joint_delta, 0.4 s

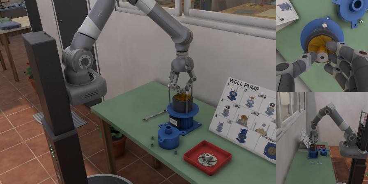R joints -12 37 -50 110 22 58 131, 514 -231 233, 0 0 -100, -92 39 0, 23, tips 0 -23 175, 30 17 177, 0 23 178, -30 17 177. Torso joints 840. Camera -329 -1245 891, 44 78 -45, 85 -53 -8

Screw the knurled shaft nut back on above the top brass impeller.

R496501496502503501547486t500507498i500500500m500493498r500500500
